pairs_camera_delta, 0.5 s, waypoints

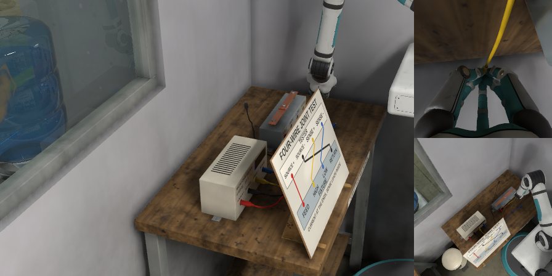R 435 -189 2229, 20 22 96, -31 -91 27, 3, tips 0 -12 146, 16 1 148, 4 4 143, -7 8 145, -8 -3 145. Base. Camera 1069, -5 -86 -51

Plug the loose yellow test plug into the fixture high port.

position x=+0 y=-4 z=-2 rotation rx=+0.0 ry=+0.1 rz=-0.1 grip=-3 thumb thumb_x=+0 thumb_y=+8 thumb_z=-5 index index_x=-17 index_y=+0 index_z=-9 middle middle_x=-4 middle_y=-5 middle_z=-4 ring ring_x=+7 ring_y=-8 ring_z=-6 little little_x=+10 little_y=+4 little_z=-6 | base forward=+0 left=+0 turn_left=+0.0
